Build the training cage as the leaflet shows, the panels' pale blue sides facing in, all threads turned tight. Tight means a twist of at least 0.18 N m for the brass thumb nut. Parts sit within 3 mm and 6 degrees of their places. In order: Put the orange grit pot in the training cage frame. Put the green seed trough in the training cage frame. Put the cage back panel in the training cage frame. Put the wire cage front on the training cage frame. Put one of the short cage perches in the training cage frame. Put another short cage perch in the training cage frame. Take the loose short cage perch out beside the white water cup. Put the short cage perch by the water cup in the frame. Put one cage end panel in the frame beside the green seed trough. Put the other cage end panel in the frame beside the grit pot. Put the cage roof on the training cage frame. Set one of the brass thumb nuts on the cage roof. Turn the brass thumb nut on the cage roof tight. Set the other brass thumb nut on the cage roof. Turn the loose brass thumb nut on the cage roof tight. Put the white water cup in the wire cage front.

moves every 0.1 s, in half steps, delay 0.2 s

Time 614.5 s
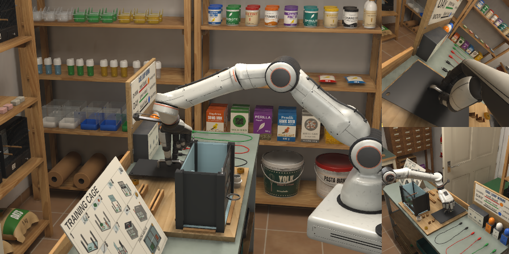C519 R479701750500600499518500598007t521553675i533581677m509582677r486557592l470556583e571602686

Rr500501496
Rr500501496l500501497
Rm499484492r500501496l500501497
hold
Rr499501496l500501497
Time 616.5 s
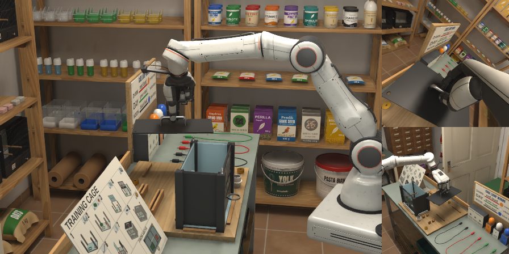C519 R483653738500600500494500600005t521555675i533581677m509581676r486560580l469560572e590584678

R541486407497446501500
R541492409498446499500
R543490407498446499500
R543488407497446501500
R541488409497446501500
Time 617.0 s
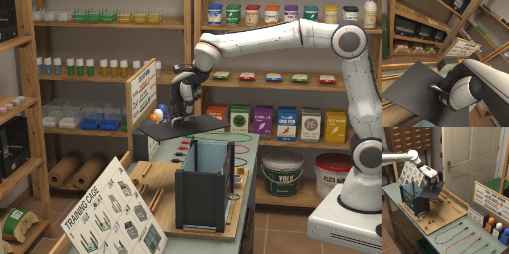C519 R494647713501600501446500584005t521555675i533581677m509581676r486560580l469560572e617571668

R541492409496446499500
R541492407496446499500
R541494407496446500500
R537500418496452500500
R528508436496462499500
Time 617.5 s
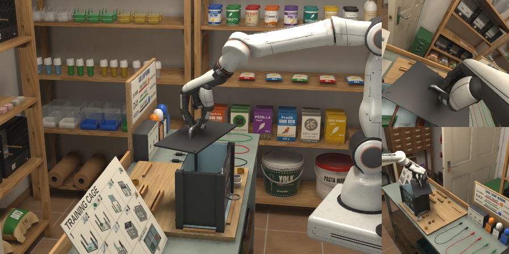C519 R505645688501600501411500546005t521555675i533581677m509581676r486560580l469560572e639569664

R516512461496476499500
R508514486
R503508499
hold
hold
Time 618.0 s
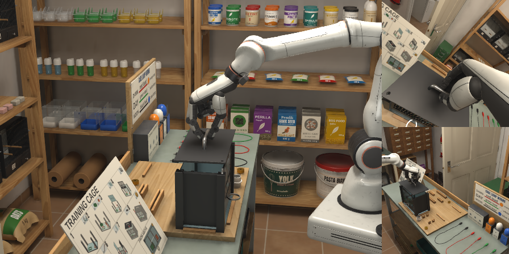C519 R511648673500600501402500517005t521555675i533581677m509581676r486560580l469560572e647569663

hold
R504502501499500502500
R504506501499500504500
R504510501499500504500
R502512501
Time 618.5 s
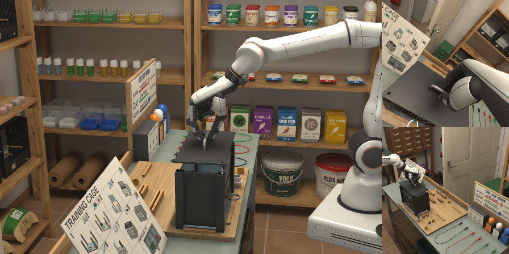C519 R512649673500600499402500518005t521555675i533581677m509581676r486560580l469560572e647569663

R502514501
R502514501
R502514501
R502514501
R502514501
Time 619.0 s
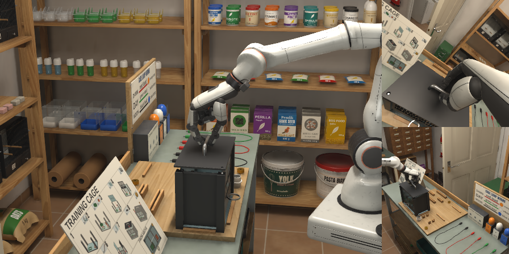C519 R512653673499600499402499518005t521555675i533581677m509581676r486560580l469560572e647570663

R504514501
hold
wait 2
Rt501517494i499491497m499492496
Rt500501500i500500501m500499500
Rt500499500i500501500m500501500
